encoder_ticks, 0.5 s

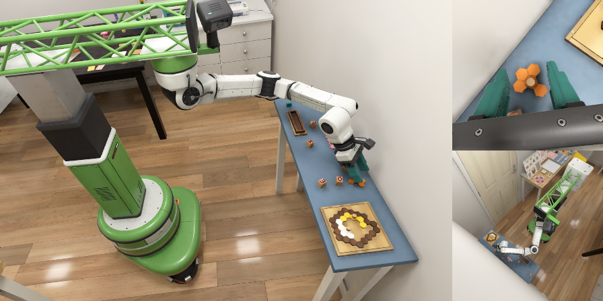R joints -34 69 83 89 -61 -61 165, 919 -199 52, 46 -38 -80, -64 -77 0, 50. Torso joints 343. Base. Camera 497 -766 834, -5 69 -73, 99 -4 -10
1659,2838,2991,3063,1359,1357,3928,50,343,0,0,2048

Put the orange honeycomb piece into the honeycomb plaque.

1656,2819,3014,3054,1384,1389,3929,28,345,0,0,2048
